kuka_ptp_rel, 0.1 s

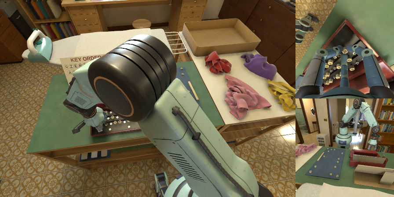R joints -49 39 96 -15 38 47, 347 404 871, 7 0 -100, 97 23 7, 13, tips 0 -13 147, 13 7 146, -14 7 146. Torso joints 277. Base. Head -8 56. Camera 42 200 1515, 55 -8 -83, -14 -99 0

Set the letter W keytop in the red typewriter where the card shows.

PTP_REL {A1 -0.02, A2 -0.09, A3 0.16, A4 -0.02, A5 -0.06, A6 0.05}
GRIP(14.0)
SET_thumb({thumb_x 0.0, thumb_y -2.0, thumb_z 0.0})
SET_index({index_x 2.0, index_y 1.0, index_z 0.0})
SET_middle({middle_x -2.1, middle_y 1.0, middle_z 0.1})
